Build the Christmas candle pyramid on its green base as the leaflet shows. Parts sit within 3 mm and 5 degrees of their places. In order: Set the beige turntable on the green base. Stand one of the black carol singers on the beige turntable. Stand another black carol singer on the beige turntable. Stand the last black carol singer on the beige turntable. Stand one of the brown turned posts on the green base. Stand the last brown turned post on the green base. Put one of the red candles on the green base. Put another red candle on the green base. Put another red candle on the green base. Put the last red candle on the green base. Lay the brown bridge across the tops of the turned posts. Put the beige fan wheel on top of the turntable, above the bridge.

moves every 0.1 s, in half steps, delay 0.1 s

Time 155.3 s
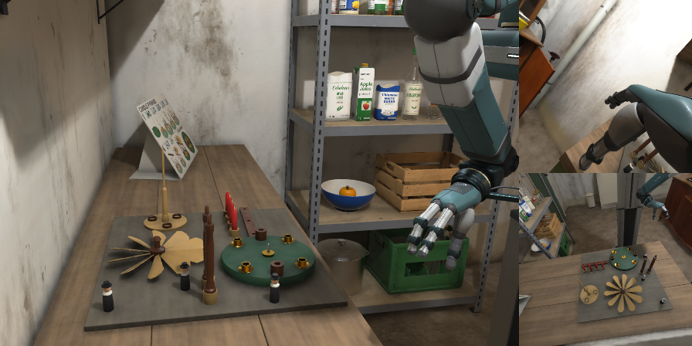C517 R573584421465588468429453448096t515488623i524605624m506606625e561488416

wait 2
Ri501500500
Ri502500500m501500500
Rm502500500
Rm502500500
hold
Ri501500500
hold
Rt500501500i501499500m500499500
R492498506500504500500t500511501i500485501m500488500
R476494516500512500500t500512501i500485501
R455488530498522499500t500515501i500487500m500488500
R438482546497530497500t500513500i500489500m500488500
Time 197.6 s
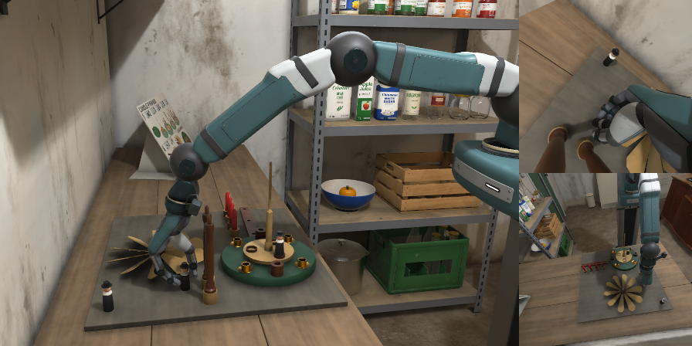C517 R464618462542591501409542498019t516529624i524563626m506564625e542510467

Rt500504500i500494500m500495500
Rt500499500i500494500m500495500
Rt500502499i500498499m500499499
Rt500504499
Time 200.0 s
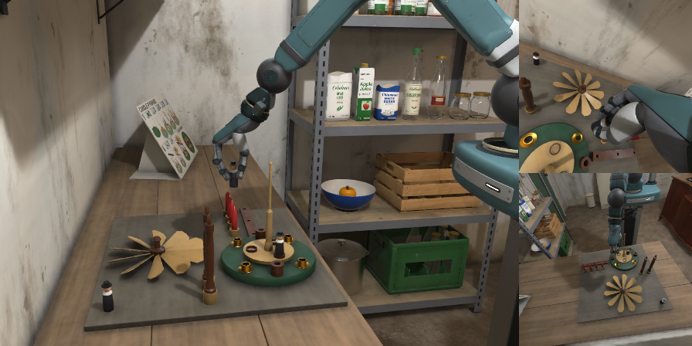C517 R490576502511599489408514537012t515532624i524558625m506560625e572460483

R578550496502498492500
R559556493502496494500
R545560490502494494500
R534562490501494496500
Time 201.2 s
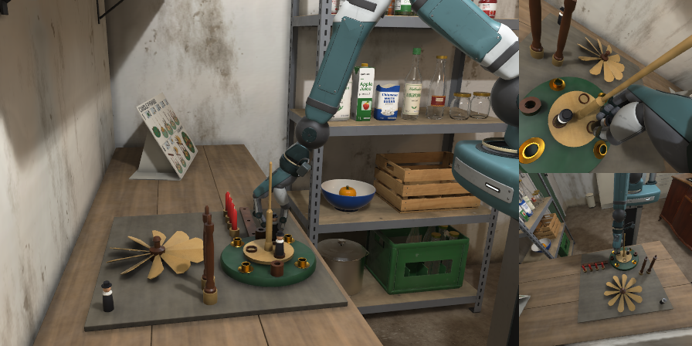C517 R511606499516598493406518531012t515532624i524558625m506560625e565468487

hold
hold
R502500499503498505500
R505502497505498510500t501502500m500497499
R505502497505498512500
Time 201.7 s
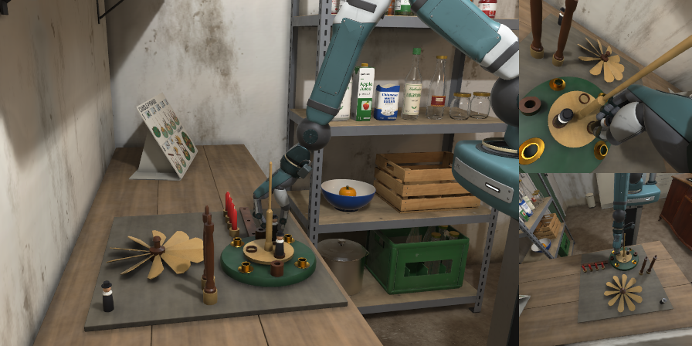C517 R511606499514599494406515530012t515532624i524558625m506560625e565469487

R502502499504498507500
R502504499
R500508500
R500512500
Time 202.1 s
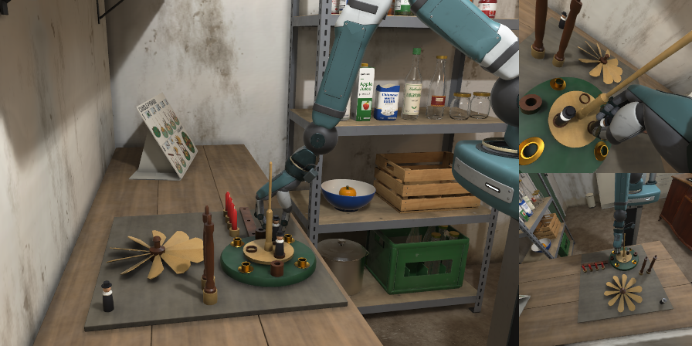C517 R512607499510599497405510529012t516532625i524558625m506559625e564469487

R498514501
R487508502
R475502505499500502500
R472500504
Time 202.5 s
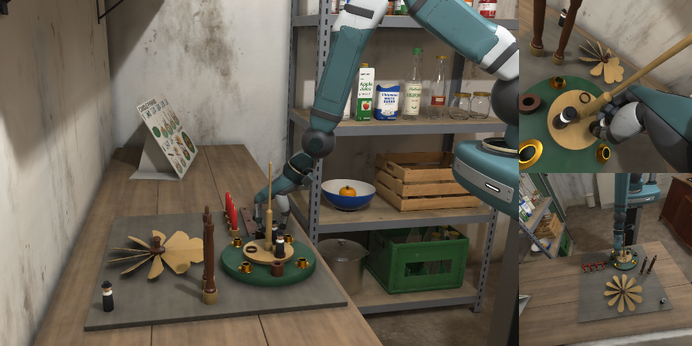C517 R510609499510599496405510529012t516532625i524558625m506559625e563471488

R479500502500498500500
R487498500
hold
hold
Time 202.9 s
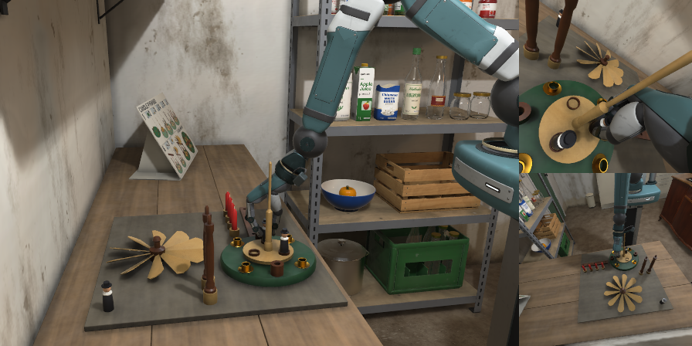C517 R506609500510599497405510528012t516532625i524558625m506559625e562472488

R500500500
Rt500502499m500499500
Rt500501500m500499500
Rt500499500i500501500m500501500
Rt500497500i500504500m500503500
Rt500495500i500506500m500506500
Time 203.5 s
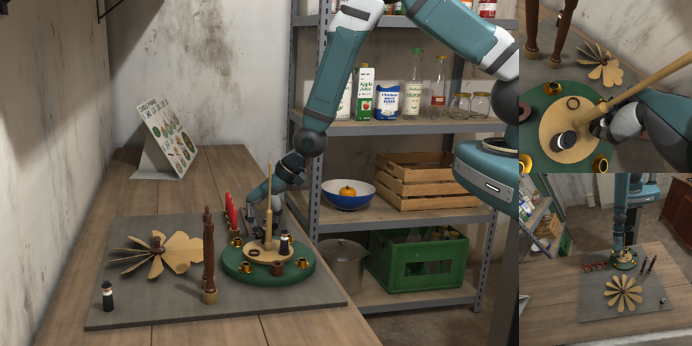C517 R506609500509599497405510528013t516531625i524558625m506560625e562472488

Rt500495500i500508500m500507500
Rt500497500m500505500
Rm500502500
R500498500t500499500i500502500m500502500
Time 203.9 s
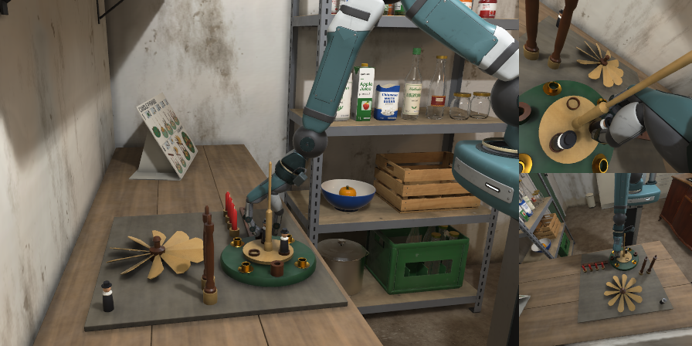C517 R506609500509599497405510528025t515526625i524566625m506566625e562472488

R500482500
R500462500t500497500i500503500m500503500
R500444500
R499436502t500497500i500504500m500503500
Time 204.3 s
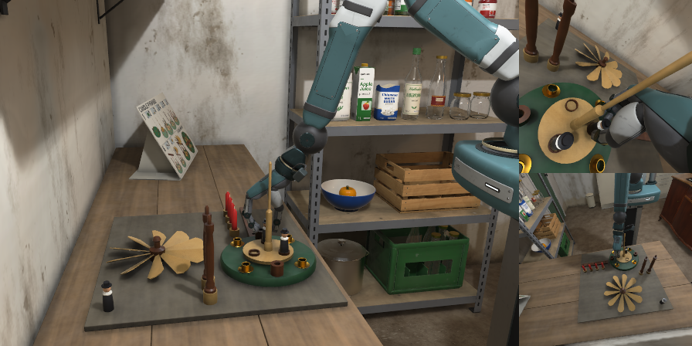C517 R506605500509599497405510528028t515525625i524568625m506569625e564469487

R493438510499502502500
R478444516501504504500m500502500
R448458514503500511500
R420468501506494514500
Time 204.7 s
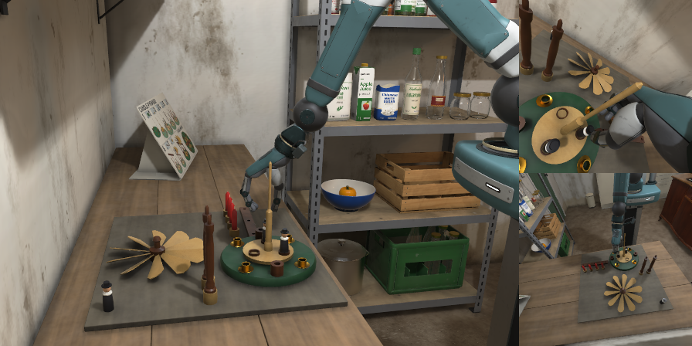C517 R504593501508600497405508530034t515523625i524572625m506571625e571462485

R407480476508486515500
R408486453508480515500
R413492436509476513500
R415492428509476513500
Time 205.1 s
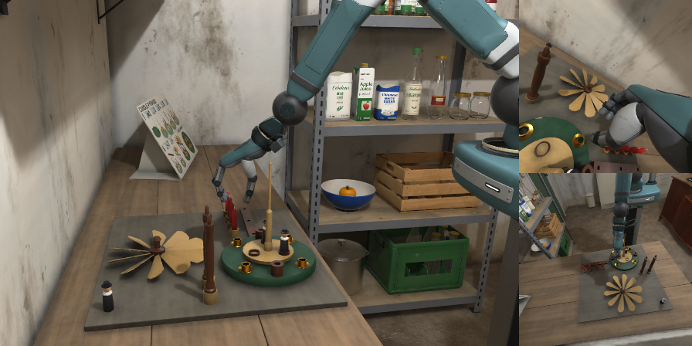C517 R486588498498600502402498522035t515522625i524572625m506572625e567465483

R419494423509476511500
R422496418508476509500
R425500415508476509500
R425500415508474509500
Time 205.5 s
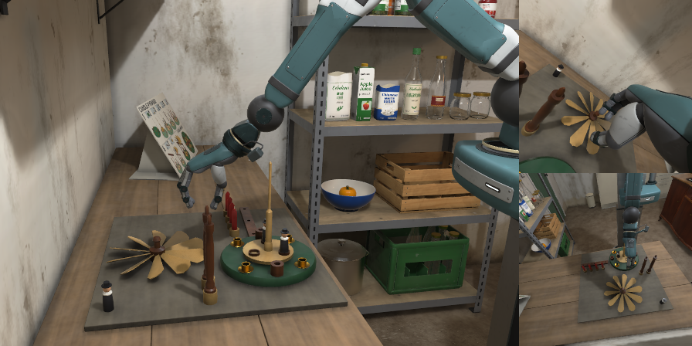C517 R469587483490599507401490504035t515522625i524572625m506572625e561471476

R428504413508476507500
R430506414509476505500
R432512413510476503500
R432516413511476503500
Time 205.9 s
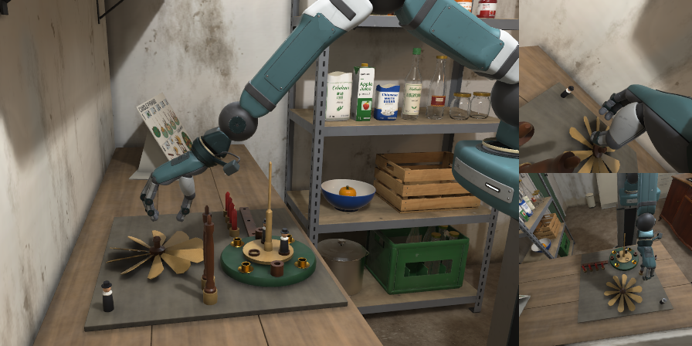C517 R454587466485598511402486486035t515522625i524572625m506572625e554479469

R434526413512476502500
R436534416513476500500
R442548424512476495500
R450558439513478491500
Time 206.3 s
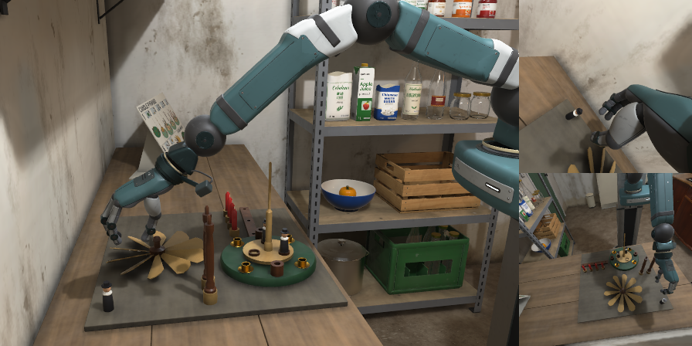C517 R440592449482597516406488467035t515522625i524572625m506572625e547493461

R465560462511484491500
R480552482509490492500
R492536493506494493500
R497522497
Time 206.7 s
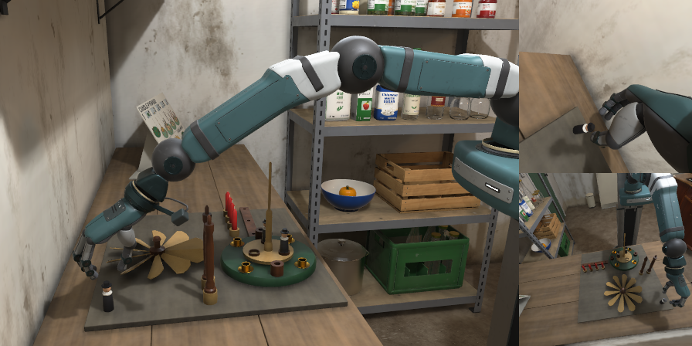C517 R432604441486597522410497456035t515522625i524572625m506572625e542513457

R498510499
R500504500500500500500
hold
hold
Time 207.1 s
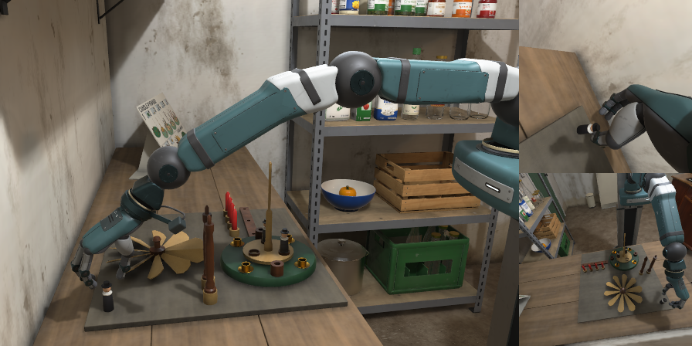C517 R432607440488597523411500454035t515522625i524572625m506572625e542518456

R499518504t500502500m500499500
R498536508t500503500i500496500m500496500
R498548508t500504499i499499500m500498499
R496544507500502500500t500502500i500496500m500497500
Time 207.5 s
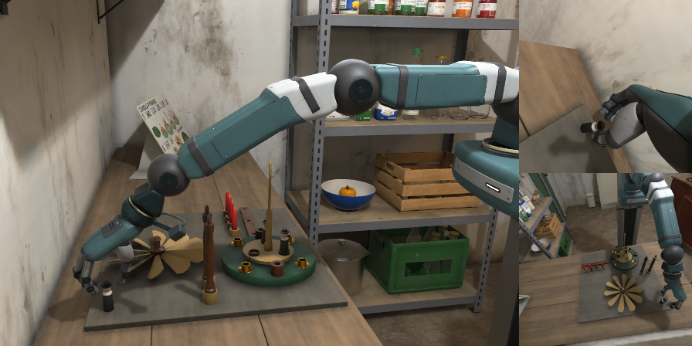C517 R432611441488597523411500454031t515524625i524570625m506570625e541521457

R498536506t500503500i499500500m500499500
R499524504t499500500i500498500m500498500
Rt500502500
Rt500499500
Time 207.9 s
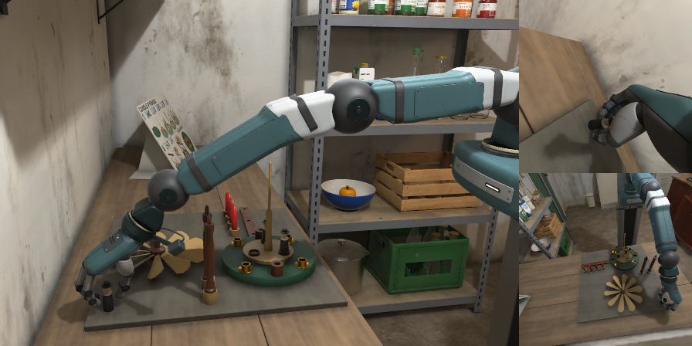C517 R431618442488597523411500455027t515527624i524569625m506568625e541529457

hold
R500500500t500505500i500496500m500496500
Rt500505500
Rt500505500i500496500m500496500
Rt500504500i500495500m500496500
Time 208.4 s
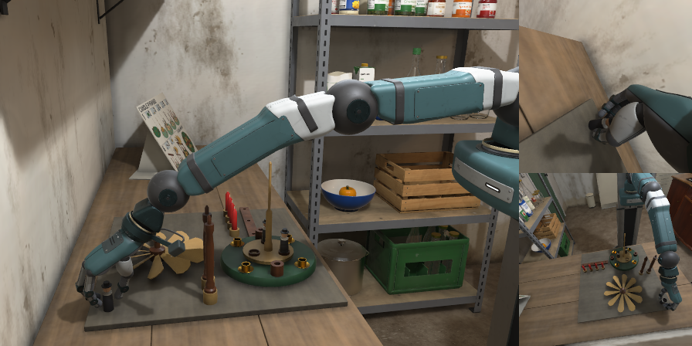C517 R431618442488597523411500455020t515530624i524565625m506565625e541530457

Rt500504500m500496500
Rt500504500i500495500m500496500
Rt500500499i500495500m500495500
Rt500503499i500499500m500499500
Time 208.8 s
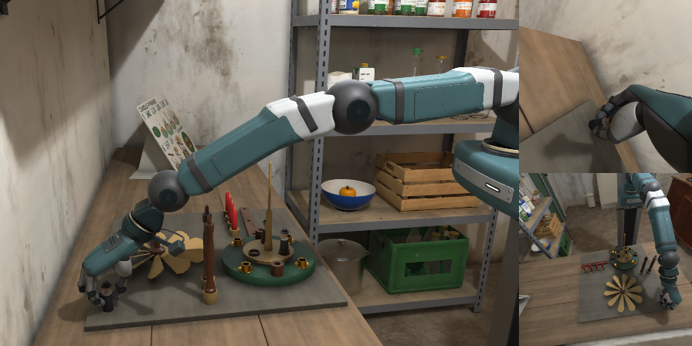C517 R431618442488597523411500455013t515533625i524561626m506561625e541530457

hold
Rm500501499
hold
hold
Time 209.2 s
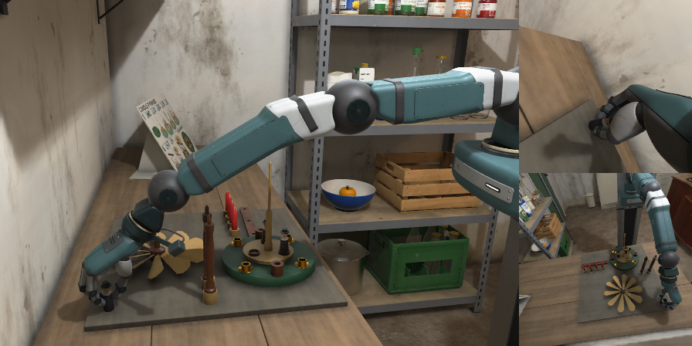C517 R431618442488597523411500455013t515533624i524561626m506561626e541530457

R500478500
R501454502
R504420507501500498500
R512404514
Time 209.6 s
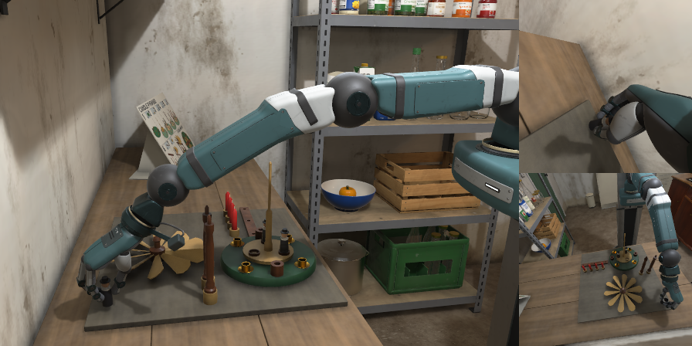C517 R431614442488597523411500455013t515533624i524561626m506561625e541525457

R525394526501502496500
R542402542501502496500
R557414555503504497500
R569432563502504499500
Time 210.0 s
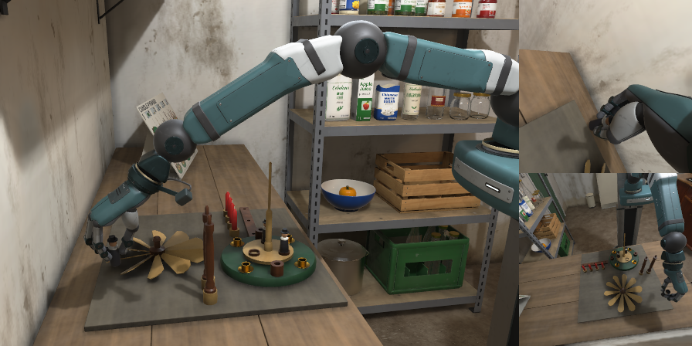C517 R436594447490596524410502456013t515533624i524561626m506561625e544502459

R580450568504504501500
R589468571505506506500
R596486569504506507500
R601500568503506509500
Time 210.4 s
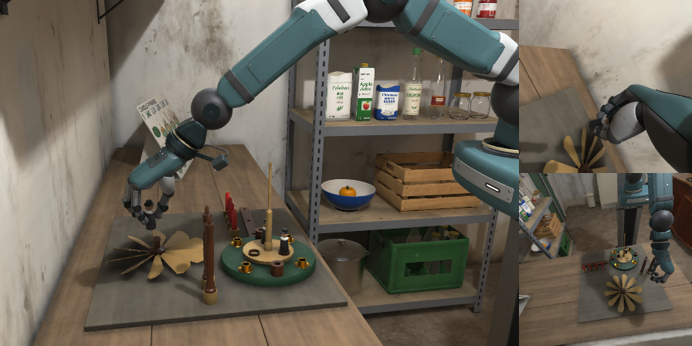C517 R452583460488596527409501459013t515533624i524561626m506561625e554479465

R602514564503508511500
R603524560502508513500
R599534553502508513500
R596542548500510513500
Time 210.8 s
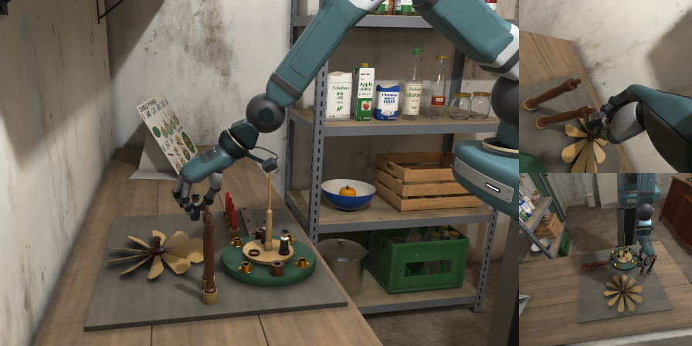C517 R472584473481594529407493464013t515533624i524561626m506561625e563467470

R591552544499512510500
R587558539497512503500
R572564532492514491500
R554564523488516484500
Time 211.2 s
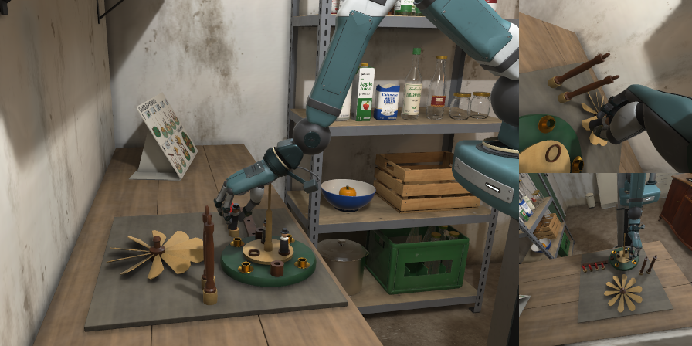C517 R491594481477592530405486471013t515533624i524561626m506561625e564467474

R531550516489514480500
R514532508491510481500
R503516503494506486500
R501508502497502491500
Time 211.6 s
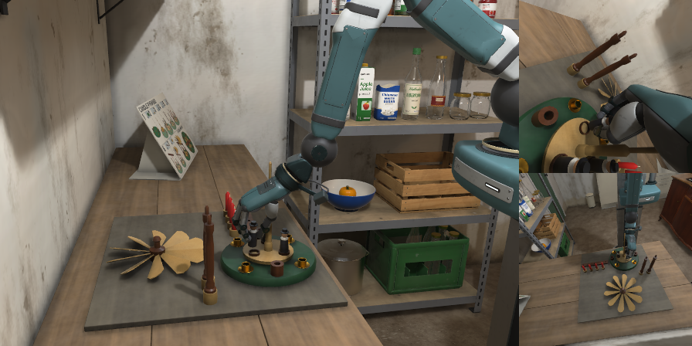C517 R499605484491596525402496481013t515533624i524561626m506561625e560471477

R499504502
R500500500499500498500
R500500500
R500498500500500500500
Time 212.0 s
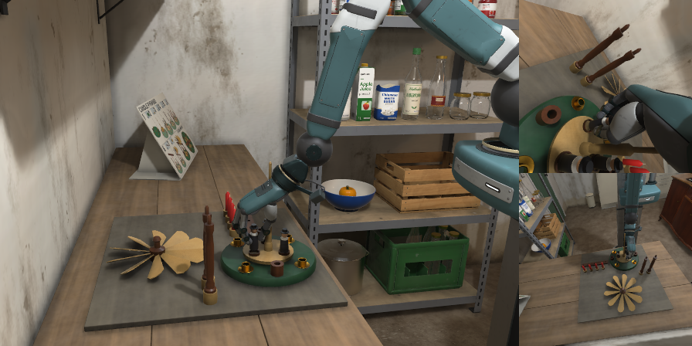C517 R500606485496597524402500482013t515533624i524561626m506561625e560471477

R500500500
R500502500498504501500
R502502501495506503500
R502502501495506503500
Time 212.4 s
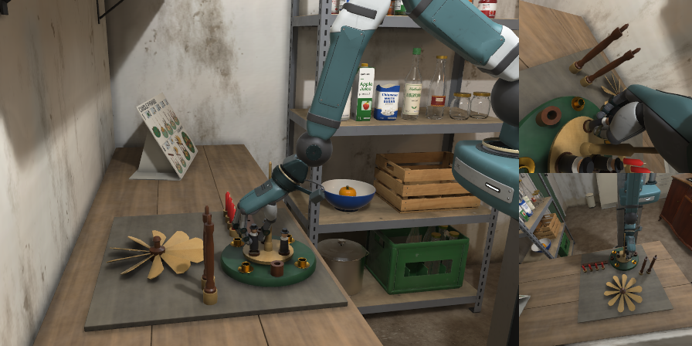C517 R500606484496597522401499484013t515533624i524561626m506561625e560471477

R502502501497506503500
R500506500
R500508500
R500512500500500500500
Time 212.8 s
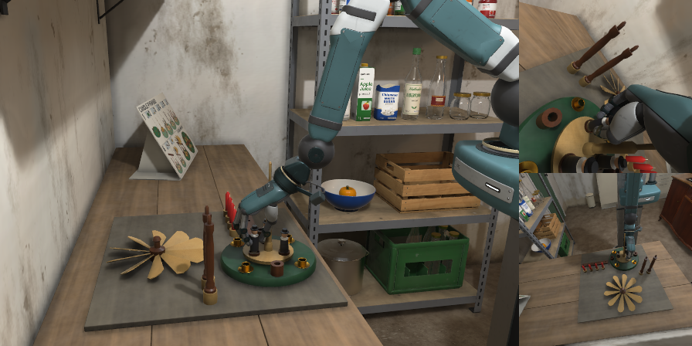C517 R500607484495598520401497487013t515533624i524561626m506561625e560472477

R502512499
R509508490500498500500
R520502483500496500500
R527500481
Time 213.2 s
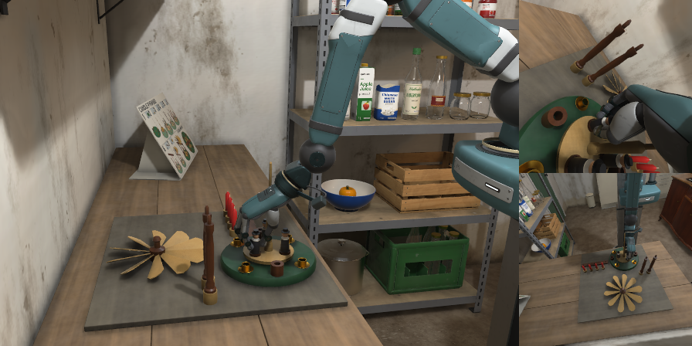C517 R501609483494598520401497486013t515533624i524561626m506561625e558474477

R532500485500498500500
R534500490
R537500496
R536500505500502500500
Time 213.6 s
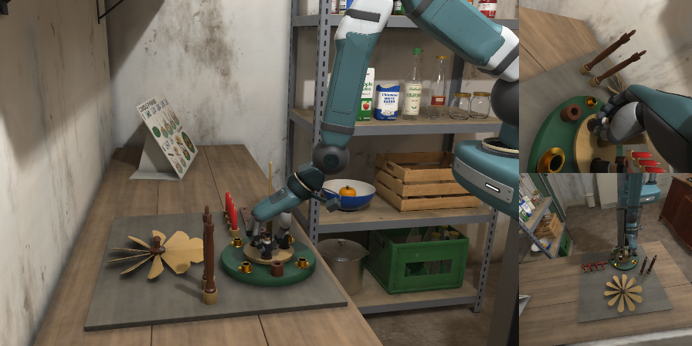C517 R508609481494598520401497484013t515533624i524561626m506561625e559472476

R533500510501504498500
R524500511
R517500512500504500500
R508500507500502500500
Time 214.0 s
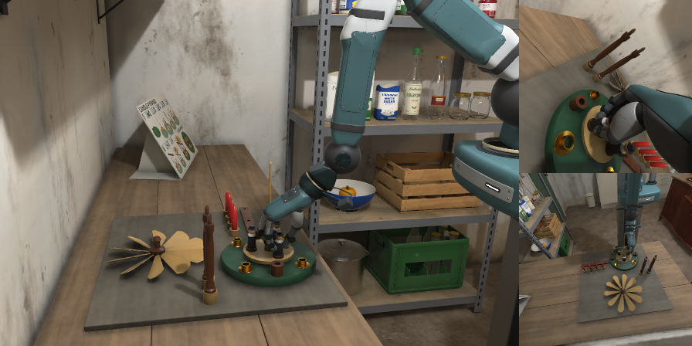C517 R514609482495598521401498486013t515533624i524561626m506561625e561471477

R503500503
hold
hold
Rt501501500
Rt499500500i500499500m500499500
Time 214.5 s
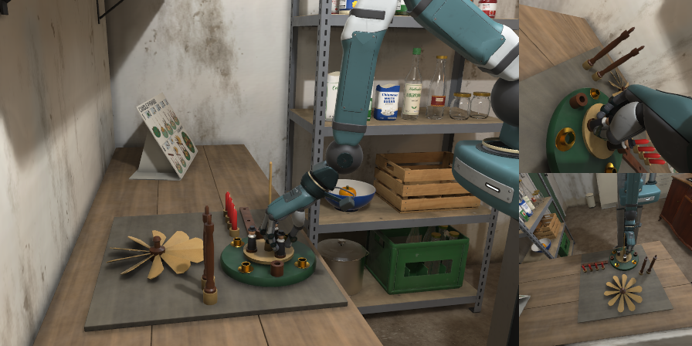C517 R515609483495598521401498487013t515533624i524561626m506561625e561471478

Rt500498500i500502500m500502500
Rt500496500i500505500m500505500
Rt500494500i500507500m500507500
Ri500505500m500504500
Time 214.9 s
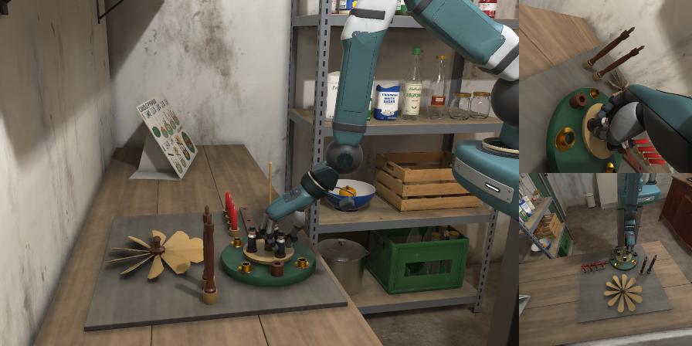C517 R515609483495598521401498487018t515531625i524564626m506564625e561471478

Rt500497500i500502500
hold
R500490500t500498500i500501500m500501500
R500472500
R500452500t500497500i500503500m500503500
